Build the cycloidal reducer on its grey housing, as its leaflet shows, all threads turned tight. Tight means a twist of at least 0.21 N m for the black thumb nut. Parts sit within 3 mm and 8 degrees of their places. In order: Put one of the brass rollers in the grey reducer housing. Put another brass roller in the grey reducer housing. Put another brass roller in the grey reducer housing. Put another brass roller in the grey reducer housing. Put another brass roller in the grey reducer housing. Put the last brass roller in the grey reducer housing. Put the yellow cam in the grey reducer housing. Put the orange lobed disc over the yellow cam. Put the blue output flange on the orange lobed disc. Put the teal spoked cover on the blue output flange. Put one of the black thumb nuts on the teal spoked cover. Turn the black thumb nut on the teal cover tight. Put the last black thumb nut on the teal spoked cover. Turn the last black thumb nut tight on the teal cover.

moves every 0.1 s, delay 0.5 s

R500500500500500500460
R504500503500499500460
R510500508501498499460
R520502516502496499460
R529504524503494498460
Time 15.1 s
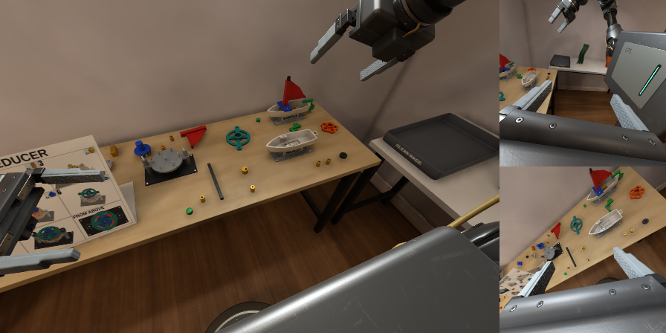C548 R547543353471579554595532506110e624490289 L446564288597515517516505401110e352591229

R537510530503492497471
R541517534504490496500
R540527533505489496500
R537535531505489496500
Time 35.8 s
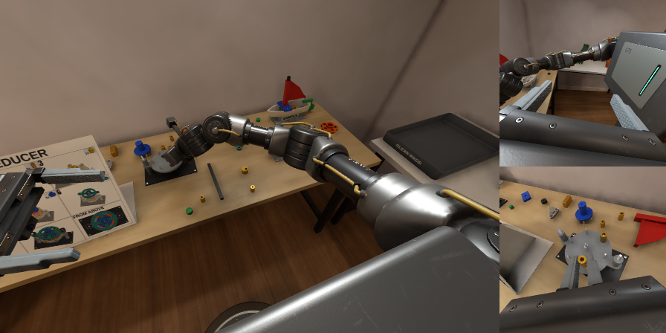C548 R430630378434566537550501587015e539588344 L446564288597515517516505401110e352591229

R502505499
R501505500
R500506500
R500507500
R500508500
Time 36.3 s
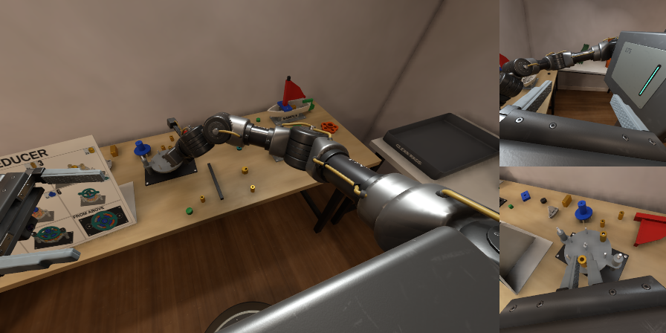C548 R431631379435566537550501586015e539589344 L446564288597515517516505401110e352591229

R501510500
R500511500
R500510499
R500507500
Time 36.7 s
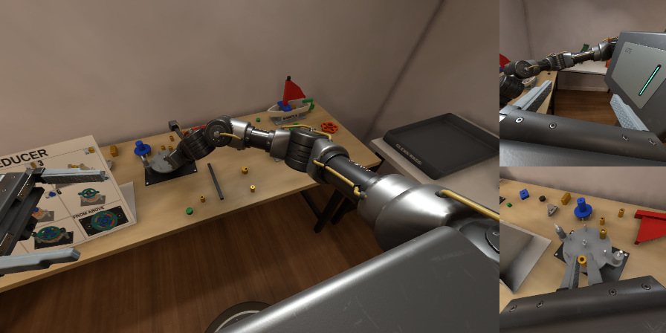C548 R431633378435566537550501586015e539590343 L446564288597515517516505401110e352591229

R500505500
hold
hold
hold
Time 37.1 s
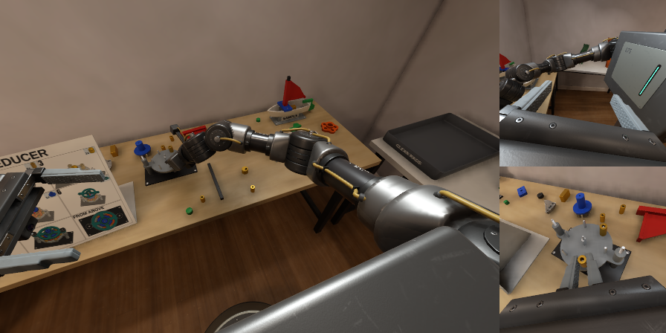C548 R431637378435566537550501586015e539592343 L446564288597515517516505401110e352591229

R501502500500500500510
R501502500500500500508
hold
hold
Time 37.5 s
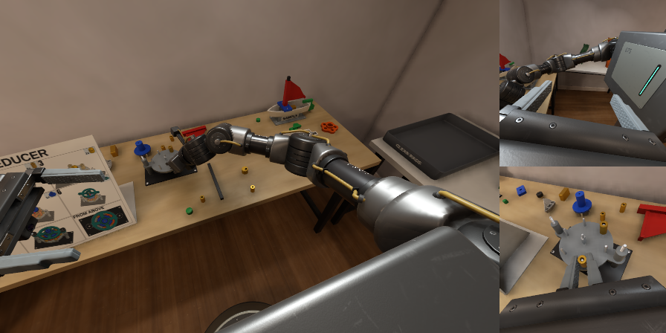C548 R431638379434565538550501586015e539593342 L446564288597515517516505402110e352591229

hold
hold
hold
R500492500500500500511
R501484499
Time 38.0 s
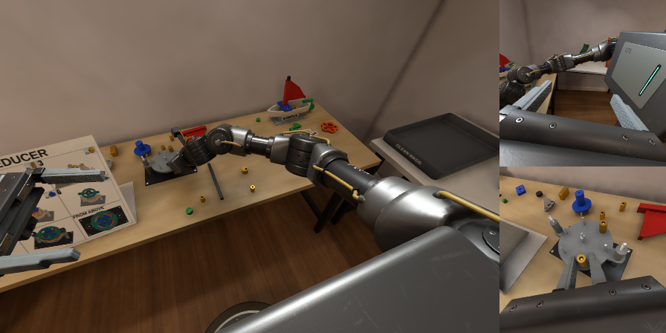C548 R431639378434565538550501586023e540593342 L446564288597515517516505401110e352591229

R507475498
R517474495500501499500
R532478491500502499500
R545486487499503499500
R554493485499503498500
R555497484499503498500
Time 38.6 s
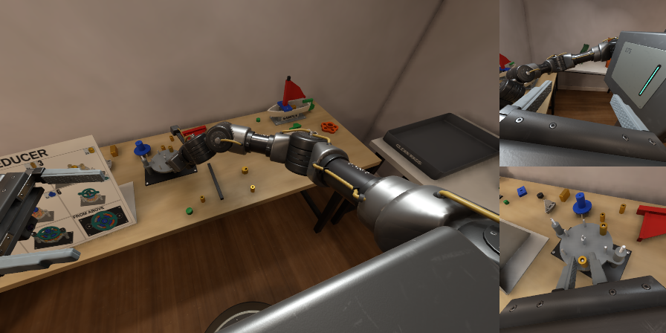C548 R431636378434565538550501586031e540592343 L446564288597515517516505401110e352591229

R555499484499504498500
R555501484499504499500
R555502485499503499500
R556504484499503498500
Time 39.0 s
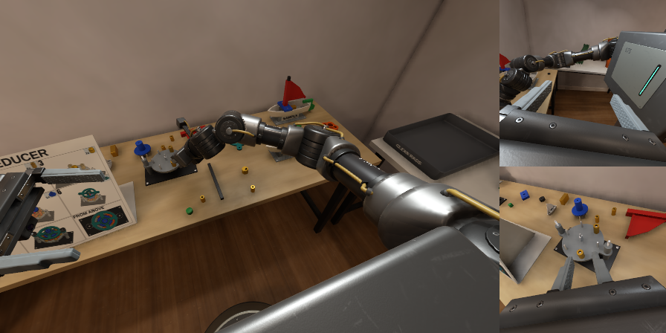C548 R441628375436566539552500585034e550589346 L446564288597515517516505401110e352591229

R557506484499503498500
R556508484499504498500
R554512484498504499500
R553514484498503499500
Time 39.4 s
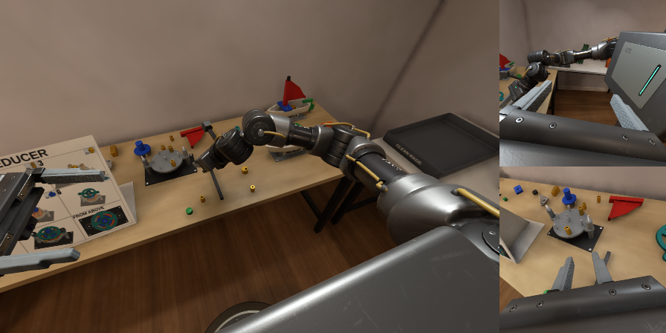C548 R462627369439567542556500583034e567590346 L446564288597515517516505401110e352591229

R550518485499503498500
R545519487499503498500
R534520490
R525518493
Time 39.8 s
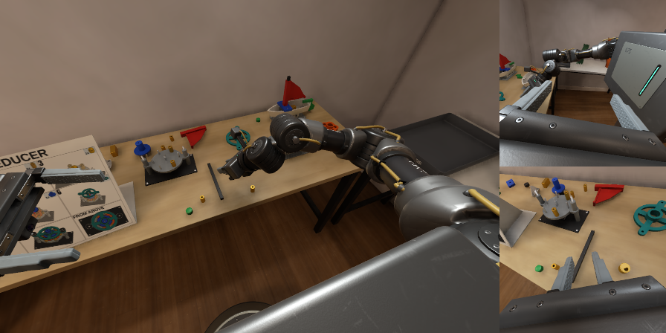C548 R483628362442569544560500580034e585590342 L446564288597515517516505401110e352591229

R514515496500501500500
R506512498
R500508500
R499505500
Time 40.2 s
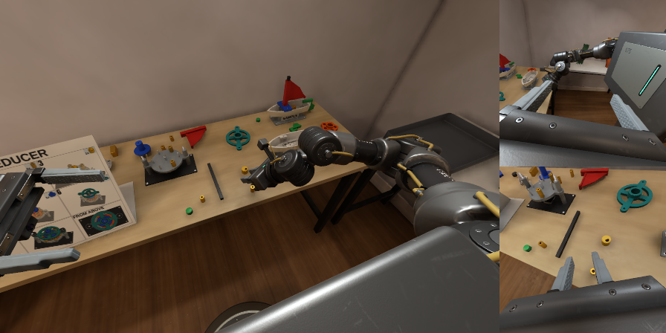C548 R502634356445570545564500577034e603591334 L446564288597515517516505401110e352591229

hold
R500501500
hold
hold
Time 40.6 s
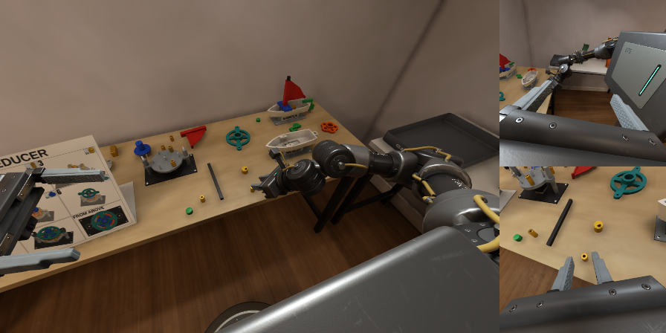C548 R509640354446571546565500576034e611594327 L446564288597515517516505401110e352591229

hold
R498505501
R496510503
R494516505
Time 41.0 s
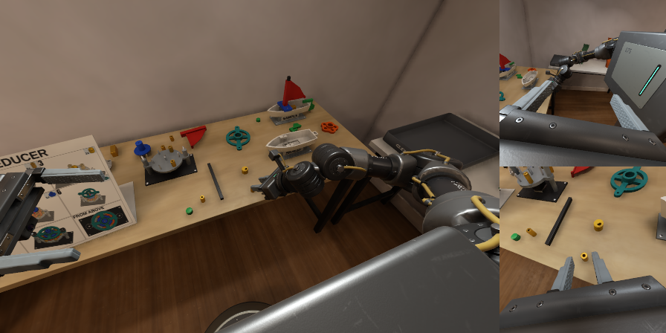C548 R509642354446571546565500576034e611595327 L446564288597515517516505401110e352591229

R493517506
R493518506
R494515506
R495512504
R496508502
